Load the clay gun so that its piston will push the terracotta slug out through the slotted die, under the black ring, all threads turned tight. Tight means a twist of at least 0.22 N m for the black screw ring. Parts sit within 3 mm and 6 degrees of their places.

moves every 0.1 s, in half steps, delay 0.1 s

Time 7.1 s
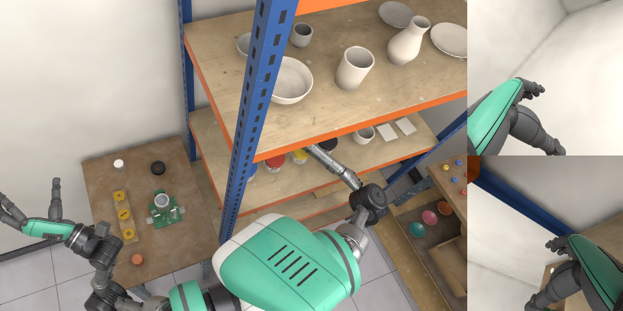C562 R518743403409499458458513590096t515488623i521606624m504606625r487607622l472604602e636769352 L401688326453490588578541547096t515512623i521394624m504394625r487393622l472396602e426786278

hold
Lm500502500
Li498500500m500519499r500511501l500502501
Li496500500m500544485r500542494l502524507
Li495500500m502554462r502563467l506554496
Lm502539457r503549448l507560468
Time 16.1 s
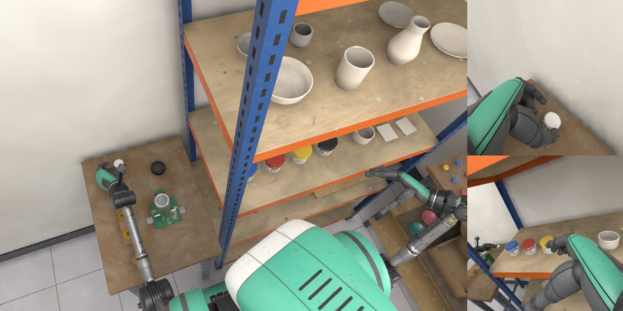C562 R624731344417555490481489598096t515488623i521606624m504606625r487607622l472604602e637778294 L414805401514561578598500482030t515484624i515423625m506457574r490460566l478461560e464781279

L502528516t500498500i500501500
L501518507t500496500i500504500
L501504503t499500500i499500500
hold
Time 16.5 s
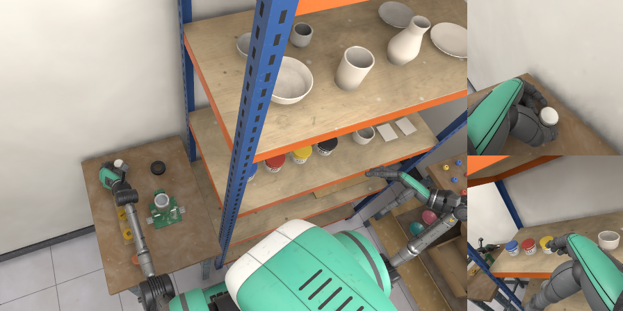C562 R624731344417555490481489598096t515488623i521606624m504606625r487607622l472604602e637778294 L415809403514561578598500482025t515481624i515425625m506457574r490460566l478461560e464780281

Lt500498500i500503500
Lt500495500i500505500
Li500505500
Lt500495500i500505500
Lt500497499i500503499
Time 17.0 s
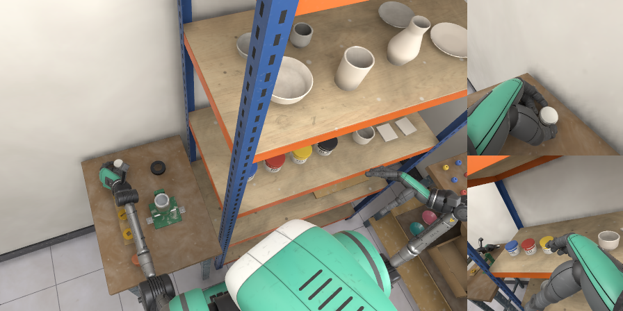C562 R624731344417555490481489598096t515488623i521606624m504606625r487607622l472604602e637778294 L415809403514561578598500482020t515478625i515429626m506457574r490460566l478461560e464780281

Lt501492498i501508498m500500498r500500498l500499498
Lt501487497i502513497m500500497r500500497l501500497
Lt501486497i502514497m500500497r500500497l501499497
Lt501486497i502514497m500500497r500500497l501499497
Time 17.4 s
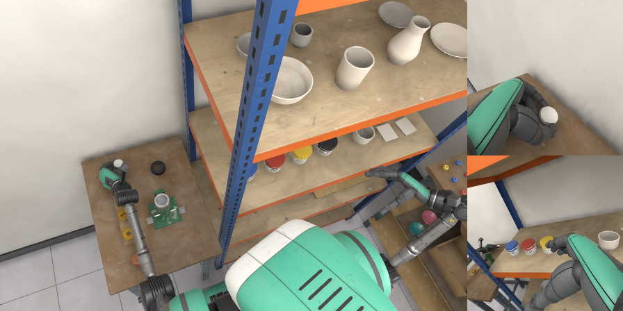C562 R624731344417555490481489598096t515488623i521606624m504606625r487607622l472604602e637778294 L415809403514561578598500483018t515477624i515430625m506457571r490460563l479461557e464780281

Lm500500497r500500497
Lm500500497r500500497l500500498
Lm500500497r500500497l500500498
hold
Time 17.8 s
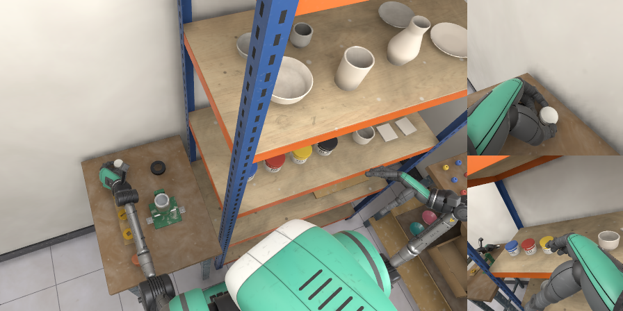C562 R624731344417555490481489598096t515488623i521606624m504606625r487607622l472604602e637778294 L415809403514561578598500483018t515477624i516430625m506457567r490460559l479460553e464780281

L501496498m500500497r500499498l500499498
L505486489500504500500
L510472476500510500500
L517454459500518500500m500499498r500499499l500499499
L525442446500524500500
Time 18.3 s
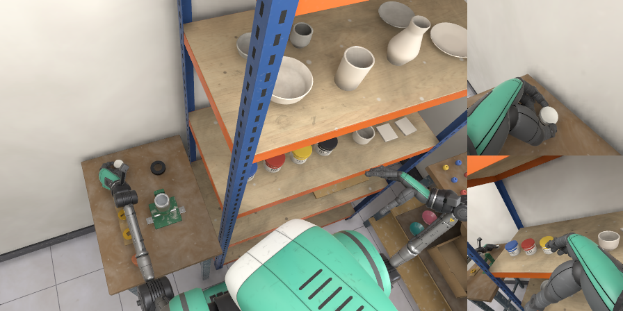C562 R624731344417555490481489598096t515488623i521606624m504606625r487607622l472604602e637778294 L416805399517561577598500478018t515477624i516430625m506456564r490459558l478459552e461781275

L531434433500528500500e450500414
L535432428500530500500t502485497m500499499r499499499e443490409
L537432422500532500500e443480409
L540436421501532498500e448474408
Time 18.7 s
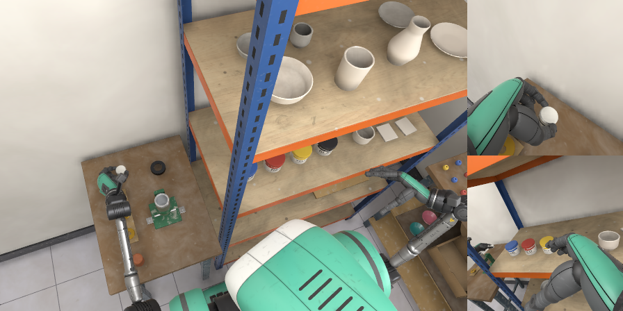C562 R624731344417555490481489597096t515488623i521606624m504606625r487607622l472604602e637778294 L424791383533561572591500458019t515476624i516430625m506455562r490458556l478458551e451780257

L541438419501532498500e451466410
L541442419500532500500e455460411
L543444418500532500500e461454414
L546446417500532500500
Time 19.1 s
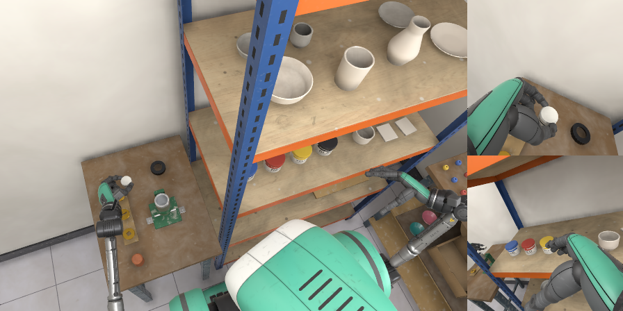C562 R624731344417555490481489597096t515488623i521606624m504606625r487607622l472604602e637778294 L433779366547561563580500440019t515476624i516430625m506455562r490458556l478458551e442773239

L550446419501532498500
L552448424501532498500
L554454434500528500500
L553460446500526500500
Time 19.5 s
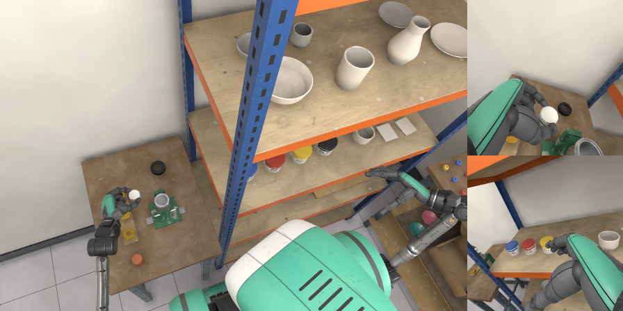C562 R624731344417555490481489597096t515488623i521606624m504606625r487607622l472604602e637778294 L443770352559561553567500426019t515476624i516430625m506455562r490458556l478458551e440765225

L545468467500520500500
L532478485500514500500
L517488496
hold
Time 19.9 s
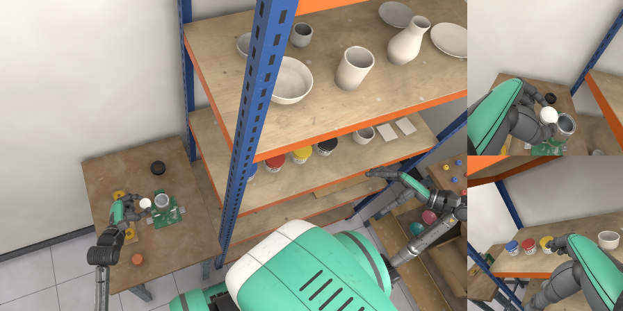C562 R624731344417555490481489598096t515488623i521606624m504606625r487607622l472604602e637778294 L452764345564561546558501418019t515476624i516430625m506455562r490458556l478458551e439763223

hold
hold
L508498506499500497500
L519498512
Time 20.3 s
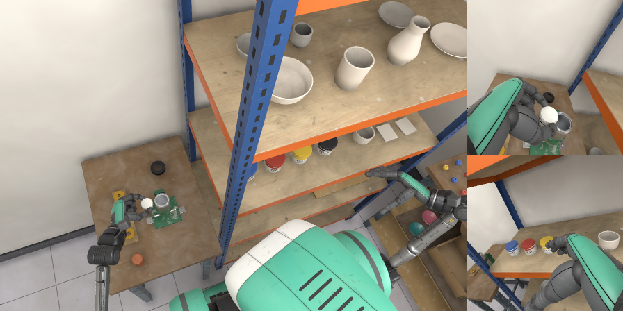C562 R624731344417555490481489597096t515488623i521606624m504606625r487607622l472604602e637778294 L452764346565561546558500418019t515476624i516430625m506455562r490458556l478458551e439763223

L529500519
L534502523
L534504523498500499500
L531508520
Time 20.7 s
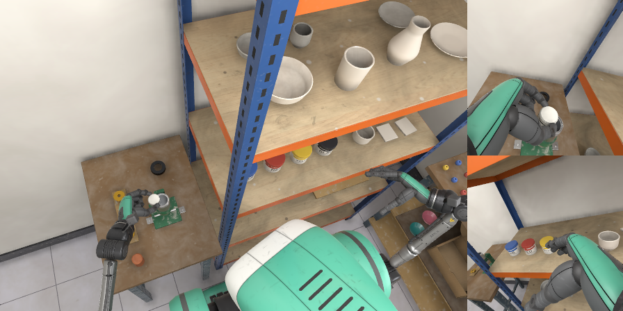C562 R624731344417555490481489598096t515488623i521606624m504606625r487607622l472604602e637778294 L459764350565561545557499418019t515476624i516430625m506455562r490458556l478458551e437764227

L521514513
L512520507
L504520502
L500520500
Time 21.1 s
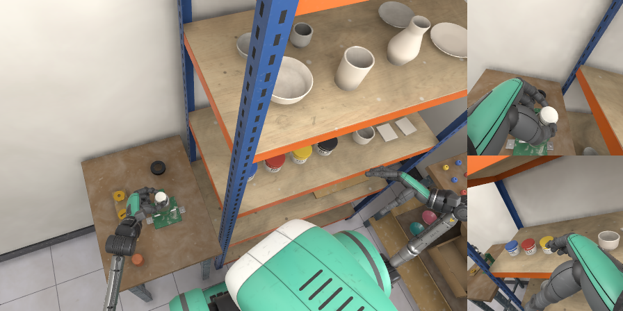C562 R624731344417555490481489598096t515488623i521606624m504606625r487607622l472604602e637778294 L462768352565561545557499418019t515476624i516430625m506455562r490458556l478458551e438765229

L500518500
L500516500t502489498i501510498
L500512500t500496499i500504499
L500508500t500501500i500499500
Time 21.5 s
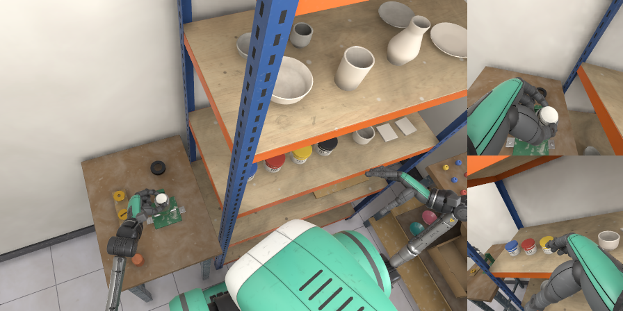C562 R624731344417555490481489598096t515488623i521606624m504606625r487607622l472604602e637778294 L462771352566561545557499418019t516477624i515430625m506455562r490458556l478458551e439766228

Li500499500
Lt500502500i501498500
Lt500502500i500498500
Lt500506500i500495500m500501502r500501501l500501501
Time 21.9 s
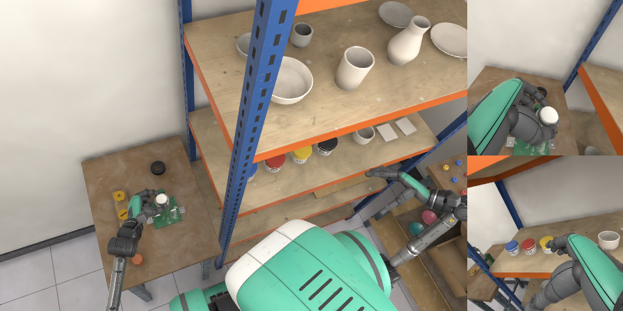C562 R624731344417555490481489598096t515488623i521606624m504606625r487607622l472604602e637778294 L462772352565561545557499418024t515479624i516427625m506455562r490458556l478458551e439766228

Lt500506500i500495500m500501506r501503503l500500503
Li500496500r500501506l500501504
Lm500500506r500500505l501502506
L493496495m500500506r500501503
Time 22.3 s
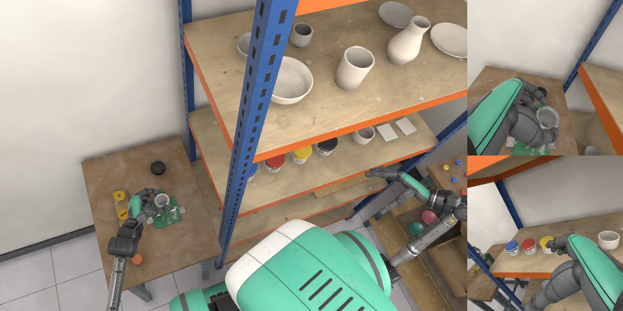C562 R624731344417555490481489598096t515488623i521606624m504606625r487607622l472604602e637778294 L462772352565561545557499418030t515484624i516422625m506456569r490460562l478460556e439766228

L483490484499498502500m500501505r500500502l500500502
L470490468499496502500r500500502l500500501
L459496448498494504500r500500502
L453506430498492504500m500500501r500500502
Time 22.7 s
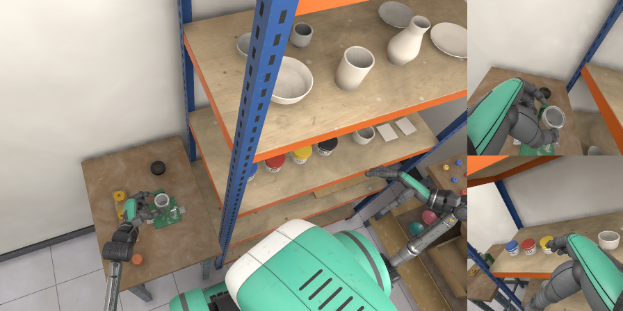C562 R624731344417555490481489598096t515488623i521606624m504606625r487607622l472604602e637778294 L455771344563563547560499420030t515485624i516422625m506457574r490460565l478460559e441764221

L453516417498492504500l501500501
L455528411497492503500
L458536410497492503500
L459542411496492505500l500501500
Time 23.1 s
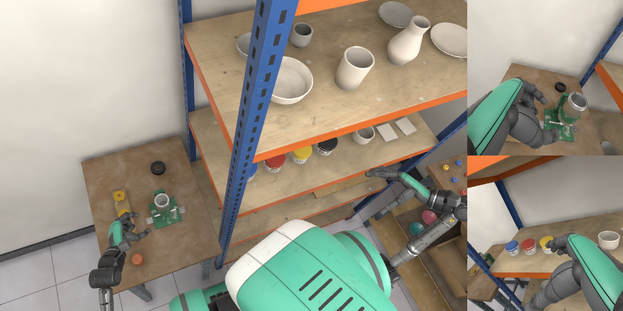C562 R624731344417555490481489598096t515488623i521606624m504606625r487607622l472604602e637778294 L447776328559564549565499424030t515485624i516422625m506457574r490460566l479460559e454763205

L461546412498492506500
L465546418498492504500
L472544427497492503500
L479540441497494503500
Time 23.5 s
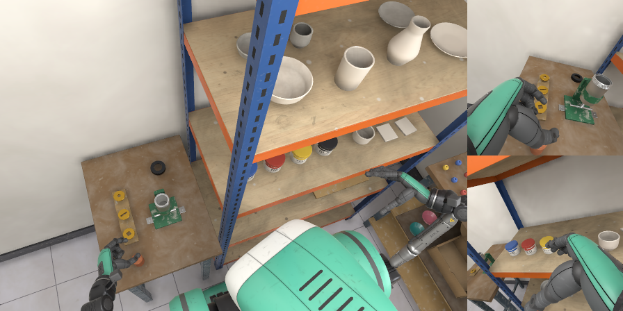C562 R624731344417555490481489597096t515488623i521606624m504606625r487607622l472604602e637778294 L439786310553567551570500428030t515485624i516422625m506457574r490460566l479461559e469761195

L487534460
L493524475499498502500
hold
hold
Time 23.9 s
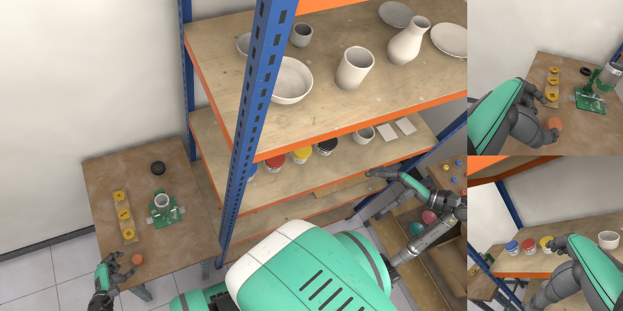C562 R624731344417555490481489598096t515488623i521606624m504606625r487607622l472604602e637778294 L437790306552568552571501429030t515485624i516422625m506457574r490460566l479461559e475761192

hold
hold
L500500500
hold
L499500502
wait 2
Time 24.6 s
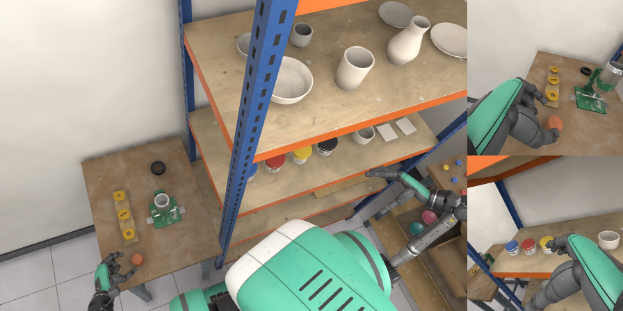C562 R624731344417555490481489598096t515488623i521606624m504606625r487607622l472604602e637778294 L437790306552568552570501429030t515485624i516422625m506457574r490460566l479461559e475761192

hold
L510516507
L518534514
L519544517e500508506
L516542518t500497500i500503500
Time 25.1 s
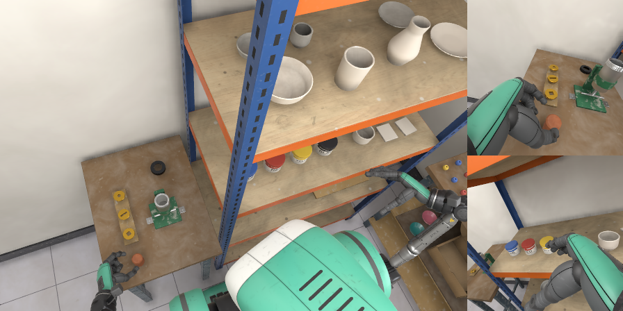C562 R624731344417555490481489598096t515488623i521606624m504606625r487607622l472604602e637778294 L440796308552568552570501429030t515485624i516422625m506457574r490460566l479461559e475762193

L513536514t500496500m500500499
L511530511t500492499i500507499m500500497r500499498l500499498
L505518504t500499500i500501500m500499500r500500501l500499500
Li499499500m500500501r500500501l500500501
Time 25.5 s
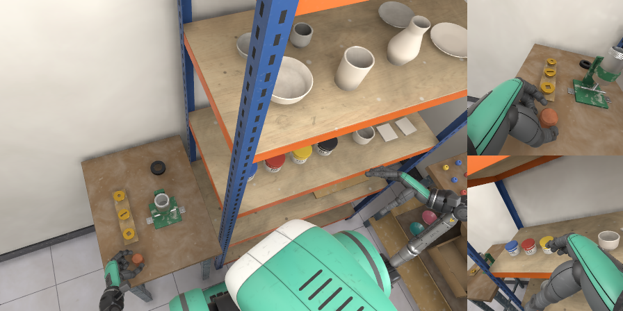C562 R624731344417555490481489598096t515488623i521606624m504606625r487607622l472604602e637778294 L442802311552568552570501429022t515479624i516427625m506456573r490460565l478461558e475764194

hold
Lt500498500i500502500
Lt500495500i500504500
Li500504500
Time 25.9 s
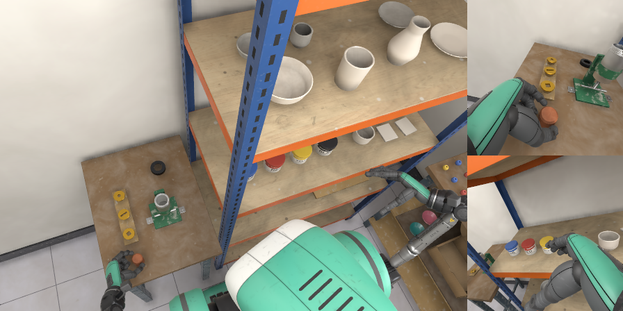C562 R624731344417555490481489598096t515488623i521606624m504606625r487607622l472604602e637778294 L442802311552568552570501429022t515479624i515427625m506457574r490460566l478461560e475764194

Lt500496500i500504500
L500500500t500496500i500504500
Lt500499500i500501500
Lt500495499i500505499m500500499r500500499l501500499
Lt500490498i501509498m500500497r500500497l501500497
Lt500489497i501511497
Lt500488497i501512497m500500497r500500497l501500497
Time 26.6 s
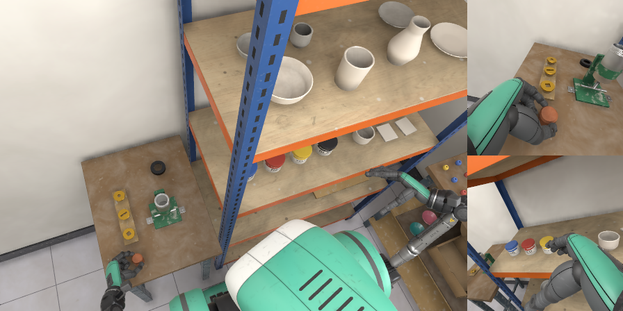C562 R624731344417555490481489598096t515488623i521606624m504606625r487607622l472604602e637778294 L442802311552568552570501429017t515476624i515430625m506457572r490460564l479461558e475764194

Lm500500497r500500497
Lt501488498m500500497r500500497l501499498
Li502511498m500500497r500500497l500500498
L502498501
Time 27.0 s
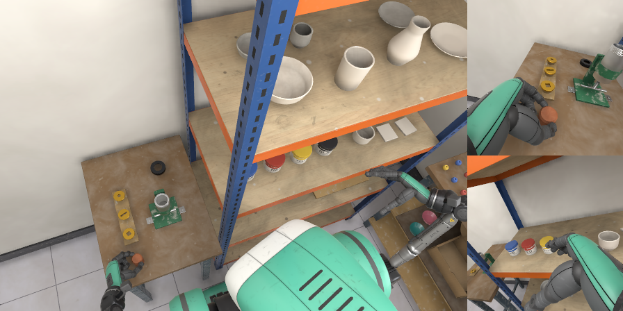C562 R624731344417555490481489598096t515488623i521606624m504606625r487607622l472604602e637778294 L442802311552568552570501429017t515475624i515430625m506457567r490460560l479461554e475764194

L501484507m500500497r500499497l500500498
L502466516500504500500
L501444529500508500500t501489497m500500497l500499498
L501430539500510500500
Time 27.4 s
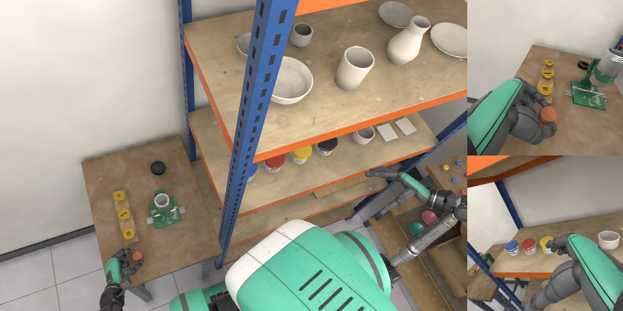C562 R624731344417555490481489598096t515488623i521606624m504606625r487607622l472604602e637778294 L443796314553568550569501427017t515475624i515430625m506457564r490459557l479460552e471764196

L502420553500512500500m500499498r499499499l500499499
L503416560500514500500
L506414568500514500500
L508418569500514500500m500499500r500498499l500499499
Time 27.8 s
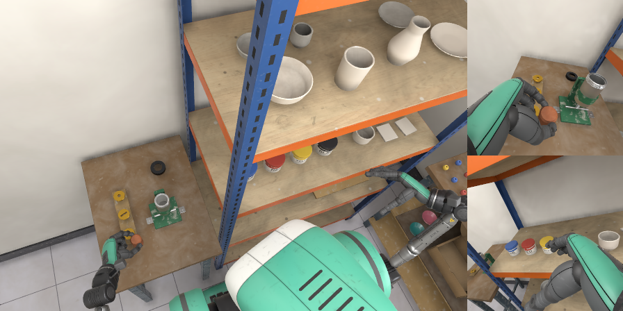C562 R624731344417555490481489598096t515488623i521606624m504606625r487607622l472604602e637778294 L444777327558568544560500420017t515475624i515430625m506456563r490458557l478459551e455764205

L512422570500514500500
L516424570501512498500
L521430563501510498500
L523440553502510501500
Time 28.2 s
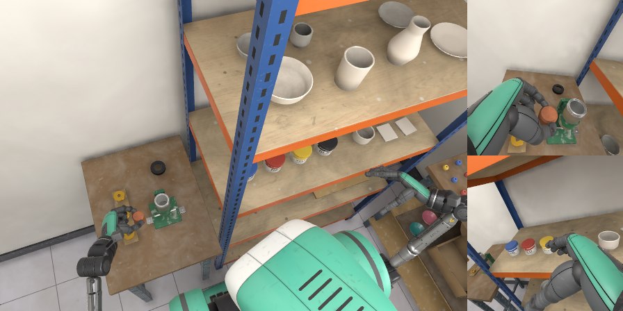C562 R624731344417555490481489598096t515488623i521606624m504606625r487607622l472604602e637778294 L447764339562568539554500416018t515475624i515430625m506455563r490457556l478458550e437758219

L520456539502508501500
L515470526e468466525
L508484512501502498500e482478512
L503494503e494492504
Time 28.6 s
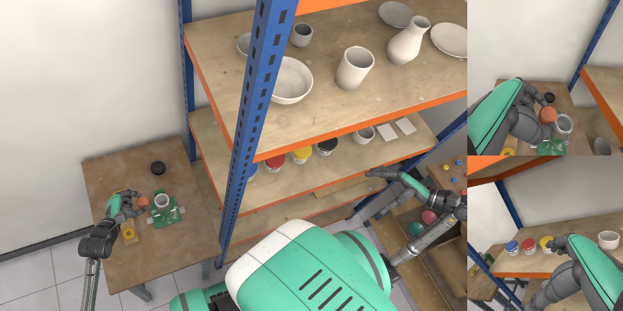C562 R624731344417555490481489598096t515488623i521606624m504606625r487607622l472604602e637778294 L450757345563568537550500414018t515475624i515430625m506455563r490457556l478458550e430751225

Le502502501
hold
L502500501
L510500507
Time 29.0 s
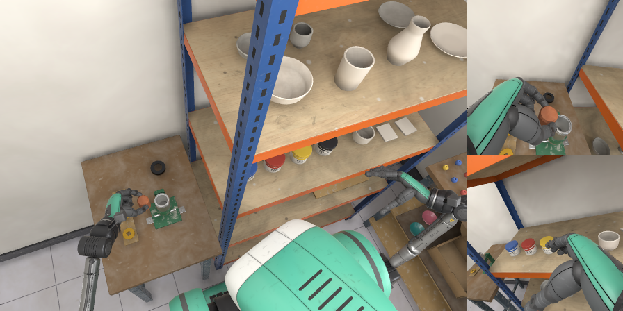C562 R624731344417555490481489597096t515488623i521606624m504606625r487607622l472604602e637778294 L451757345564568537550500413018t515475624i515430625m506455563r490457556l478458550e430752225

L521498513
L535498519499500502500
L542500524
L542504524
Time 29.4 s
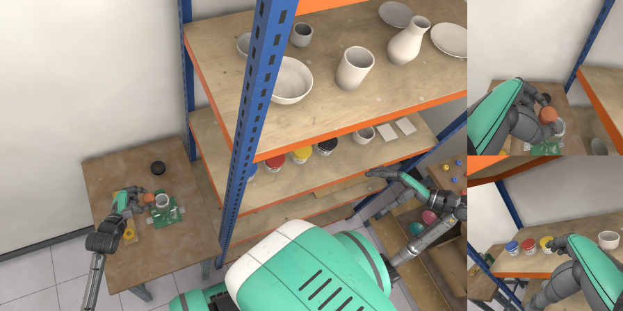C562 R624731344417555490481489598096t515488623i521606624m504606625r487607622l472604602e637778294 L457757349563569536550500413018t515475624i515430625m506455563r490457556l478458550e427748228

L535506519
L523510512
L512514507
L506518502
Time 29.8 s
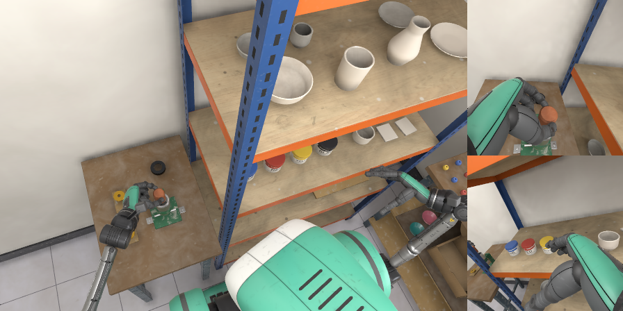C562 R624731344417555490481489598096t515488623i521606624m504606625r487607622l472604602e637778294 L462760352563569536550500413018t515475624i515430625m506455563r490457556l478458550e425746232

L502520501
L500524500
L498528499
L498530499
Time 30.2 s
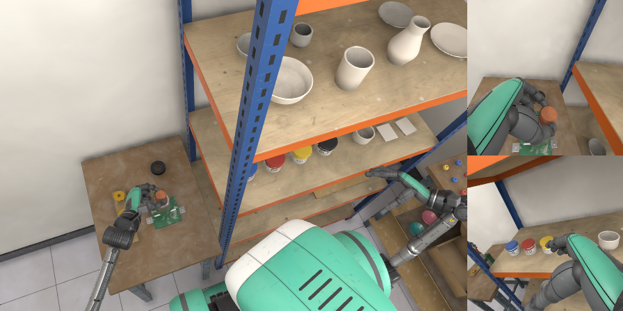C562 R624731344417555490481489598096t515488623i521606624m504606625r487607622l472604602e637778294 L462765352563568537550500413018t515475624i515430625m506455563r490457556l478458550e426748231

L500530500
L500524500
L500520500t502492498i501509498
L500514500t500497500i500503500
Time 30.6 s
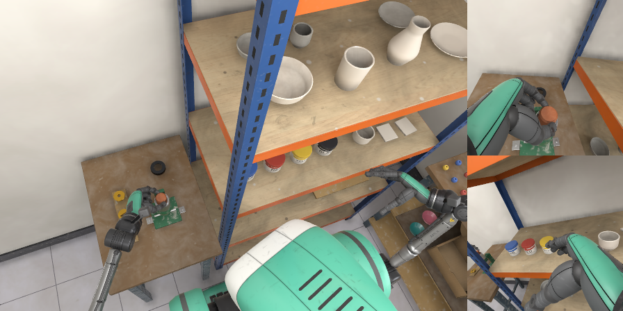C562 R624731344417555490481489598096t515488623i521606624m504606625r487607622l472604602e637778294 L462770352563568537550500413018t515475624i515430625m506455563r490457556l478458550e428750230

L500510500t500501500i500499500
L500506500i500499500
Lt500502500i500498500
Lt500502500i500498500
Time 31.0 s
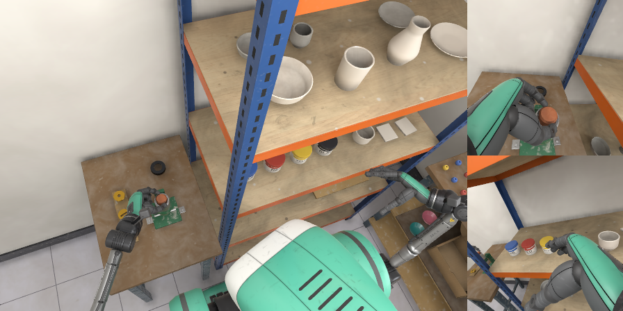C562 R624731344417555490481489598096t515488623i521606624m504606625r487607622l472604602e637778294 L462772352563568537550500413020t515477624i515428625m506455563r490457556l478458550e428751230

Lt500508500i500493500m500501505r500501502l500501501
Li500495500m500501506r500502506l501502505
Lm500500506r500501504l500501504
Li500499500m500500506r500503504l501501506
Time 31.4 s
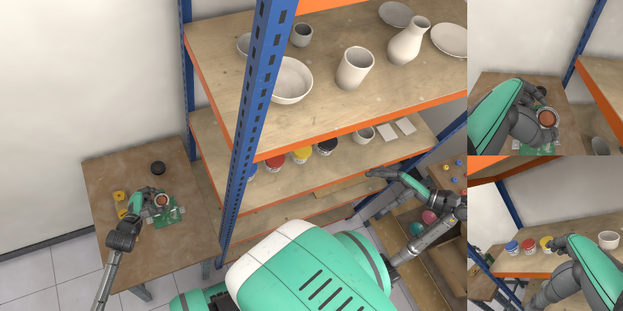C562 R624731344417555490481489598096t515488623i521606624m504606625r487607622l472604602e637778294 L462772352563568537550500413030t515484624i515422626m506456569r490459560l478460554e428751230

L493500495500496500500t500502500i500498500m500501505r500502504
L481504490500492500500l501501504
L467510481502484501500m500500502r500500502l500500502
L452516475503478499500r500500502l500500501
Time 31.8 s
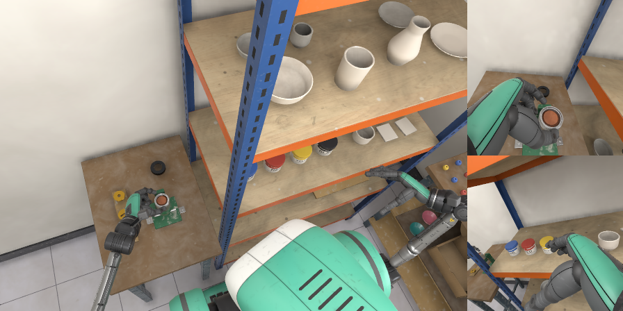C562 R624731344417555490481489598096t515488623i521606624m504606625r487607622l472604602e637778294 L458772350561568541555501417032t515486624i515421625m506457574r490461564l479461559e429752226

L441524471503472499500r500499501
L432532471503466499500r500499501
L429538472503464499500
L428544476503464499500
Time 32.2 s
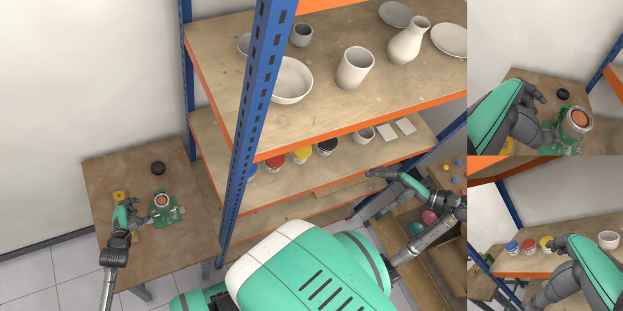C562 R624731344417555490481489598096t515488623i521606624m504606625r487607622l472604602e637778294 L443780344549566556574501433033t515486624i515421625m506456574r490460566l479461559e439759217

L430548481502464501500
L433552489502464501500
L441554495503466499500
L450550500503470499500
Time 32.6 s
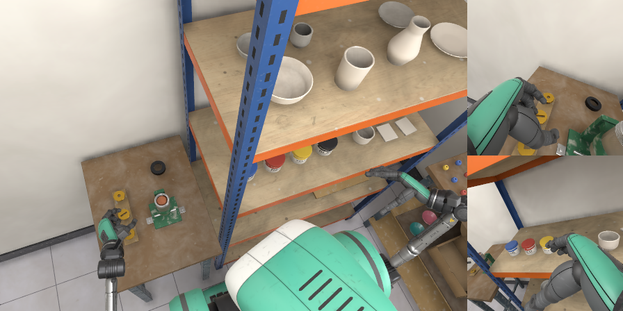C562 R624731344417555490481489598096t515488623i521606624m504606625r487607622l472604602e637778294 L430789343536565567587502451033t515486624i515421625m506456574r490460566l479461559e450769215

L462542503502474501500e537538516
L472530505502480501500e528528516
L483520504500488500500e519520512
hold
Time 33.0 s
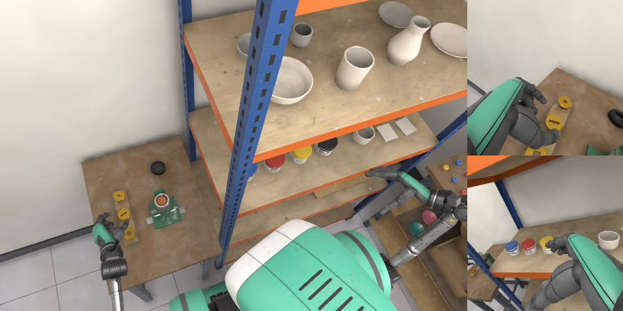C562 R624731344417555490481489597096t515488623i521606624m504606625r487607622l472604602e637778294 L424796344526564572593502464033t515486624i515421625m506456574r490460566l479461559e456775218

hold
hold
hold
L504514510
L510530522
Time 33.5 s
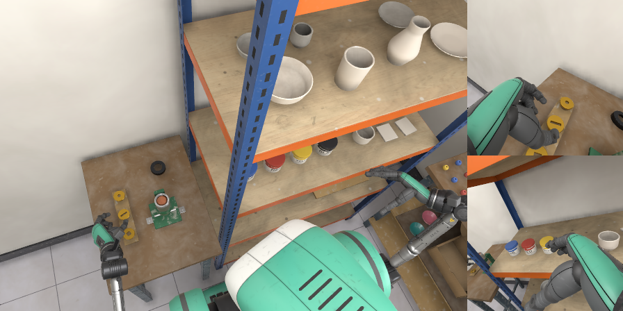C562 R624731344417555490481489598096t515488623i521606624m504606625r487607622l472604602e637778294 L424796344526565572593502464033t515486624i515421625m506456574r490460566l479461559e456776219

L512540529
L511542526
L507536520
L505530513
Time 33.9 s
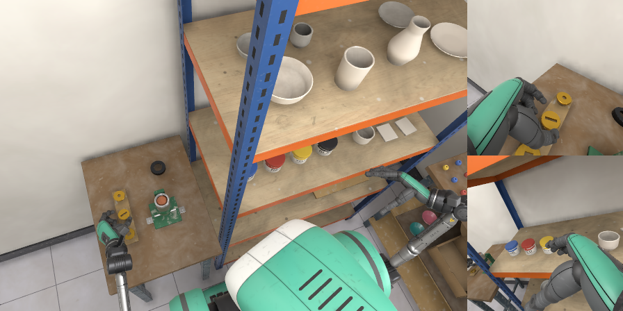C562 R624731344417555490481489598096t515488623i521606624m504606625r487607622l472604602e637778294 L426804350526565572593502464033t515486624i515421625m506456574r490460566l479461559e459780224

L502518505
hold
hold
L502498501
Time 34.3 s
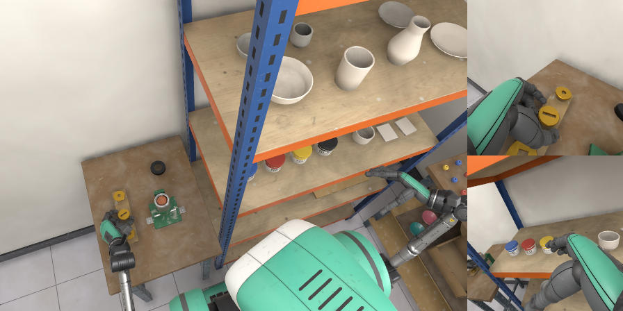C562 R624731344417555490481489598096t515488623i521606624m504606625r487607622l472604602e637778294 L426807351526565572593502464033t515486624i515421625m506456574r490460566l479461559e460781225

Lt500497500i500503500
Lt500495500i500505500
Lt500495500i500505500
Lt500496500i500505500
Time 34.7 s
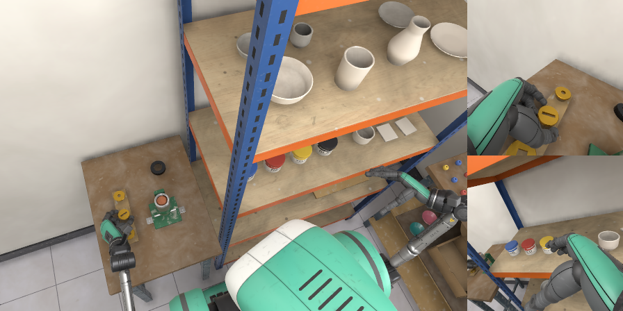C562 R624731344417555490481489598096t515488623i521606624m504606625r487607622l472604602e637778294 L426807351526565572593502464025t515481624i515426626m506456574r490460566l479461559e460781225

Lt500496500i500505500
Lt500496500i500506500
Lt500499500i500502500
Lt500495499i500506499m500500498r500500499l500500499
Lt501493498i501507498m500500497r500500497l501500497
Lt500491498i501509498m500500497
Lt500491499m500500497r500500497l501499497
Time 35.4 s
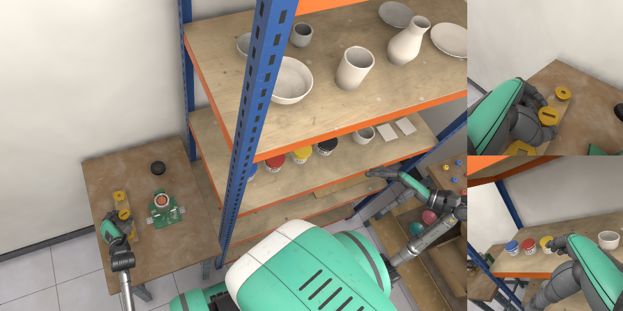C562 R624731344417555490481489598096t515488623i521606624m504606625r487607622l472604602e637778294 L426807351526565572593502464022t515480624i515429625m506456571r490460563l479461557e460781225

Lm500500497r500500497
Lt501492499m500500497l500500498
L500498500m500500497r500500497l500500498
L505484498500506500500
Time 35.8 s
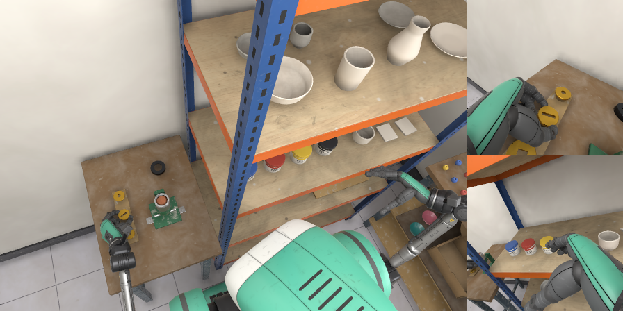C562 R624731344417555490481489598096t515488623i521606624m504606625r487607622l472604602e637778294 L426807351526565572593502464022t515480624i515429625m507456568r490460561l479460555e460781225

L510464496500514500500m500500497r500499498l500499498
L521440492500522500500
L530424486500528500500e429434468
L539414484500534500500m500499499r499499499
